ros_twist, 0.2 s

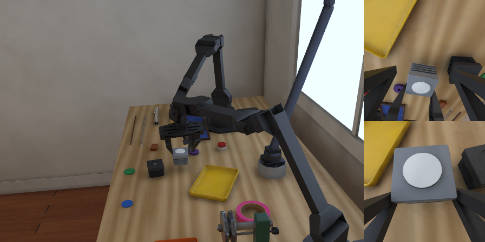R 320 -137 62, 8 60 -80, 99 -15 -1, 59. L 326 -31 126, 0 -30 -95, 100 1 0, 66. Camera 456 1008 689, -12 -91 -40, -99 16 -6

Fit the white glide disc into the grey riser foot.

right_twist: {linear: {x: 0.017, y: -0.244, z: 0.023}, angular: {x: -0.01, y: -0.05, z: -0.28}}
right_gripper: {position: 0.055}
left_twist: {linear: {x: 0.001, y: 0.086, z: 0.084}, angular: {x: -0.01, y: 0.01, z: -0.01}}
left_gripper: {position: 0.066}
